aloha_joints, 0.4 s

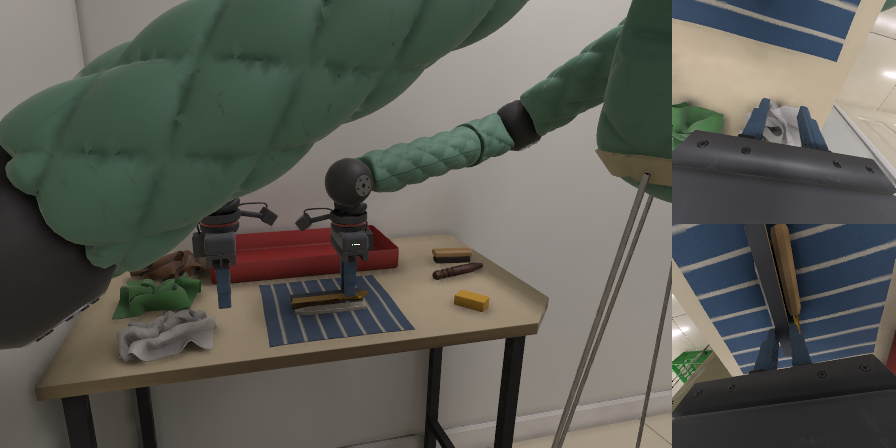R joints 58 17 -95 102 57 -83 26, 575 132 44, 0 0 -100, 88 -47 0, 17. L joints 29 55 -50 109 56 -86 -75, 643 359 72, 0 0 -100, -89 46 0, 40. Torso joints 865. Base. Camera -55 697 417, 73 -62 -28, -65 -76 0
[0.503, 0.968, -0.868, 1.910, 0.981, -1.508, -1.302, 0.36, 1.017, 0.294, -1.651, 1.774, 0.993, -1.451, 0.451, 0.15, 0.865, 0.000, 0.000, 0.000]

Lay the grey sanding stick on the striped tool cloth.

[0.503, 0.968, -0.868, 1.910, 0.981, -1.508, -1.302, 0.36, 1.004, 0.291, -1.657, 1.756, 0.979, -1.435, 0.443, 0.00, 0.865, 0.000, 0.000, 0.000]
